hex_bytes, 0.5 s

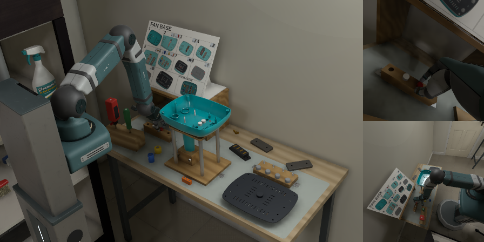R -181 1140 1719, -12 98 18, 69 -5 73, 8, tips 15 30 125, 16 61 126, 6 43 74. Base. Camera 1194, -4 54 84, 100 7 0

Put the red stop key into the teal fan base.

800800800800800800FFF8178BC7BB81B73D7AE8018007D8800800800
